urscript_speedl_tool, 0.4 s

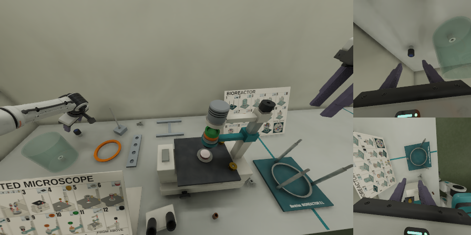R 434 212 280, 0 100 0, -23 0 -97, 42. L -588 478 472, -63 74 22, -22 9 -97, 70. Base. Head 2 42. Camera 1364, 0 67 74, 100 0 0

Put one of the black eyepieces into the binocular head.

speedl(in_tool([0.000, 0.000, 0.000, 0.00, 0.00, 0.00]), a=5) # right
rq_move(172) # right
speedl(in_tool([-0.012, -0.011, 0.105, 0.06, -0.20, 0.39]), a=5) # left
rq_move(109) # left
set_base([0.000, 0.000, 0.000])
set_head([0.00, 0.00])
